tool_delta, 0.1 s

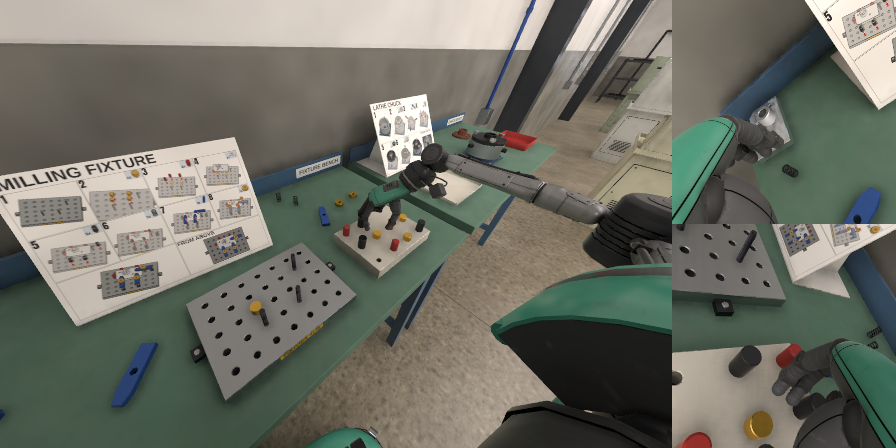R 134 402 475, 0 100 -1, -100 0 5, 42, tips 15 18 124, 24 75 126, 6 75 126, -10 40 66, -21 39 60. L -532 299 31, 0 100 1, 59 1 -80, 96, tips 15 12 123, 21 -106 124, 4 -106 125, -13 -107 122, -28 -104 102. Base. Head -26 35. Camera 476, 3 65 76, 100 -4 0

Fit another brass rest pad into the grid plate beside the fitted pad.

R500500501500500500499t500501501i500498500m500498500r500500500l500500500 L500500500 B500500500
